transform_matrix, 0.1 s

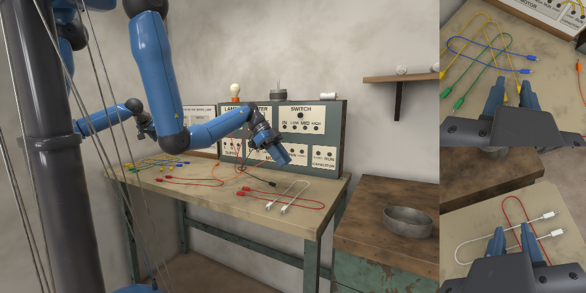R 407 -458 132, -10 -66 -74, -99 15 0, 27. L 389 174 170, 66 21 -72, 30 -95 0, 26. Base. Camera -367 -766 373, 78 59 -22, 59 -80 -5
right matrix: -0.112 -0.988 -0.103 0.407 -0.731 0.153 -0.665 -0.458 0.673 0.001 -0.740 0.132; gripper: 0.027
left matrix: 0.687 0.304 0.660 0.389 0.219 -0.953 0.210 0.174 0.693 0.000 -0.721 0.170; gripper: 0.026
base: 0.000 0.000 0.000

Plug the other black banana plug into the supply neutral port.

right matrix: -0.112 -0.988 -0.104 0.407 -0.731 0.153 -0.665 -0.458 0.673 0.001 -0.740 0.132
base: 0.000 0.048 0.000
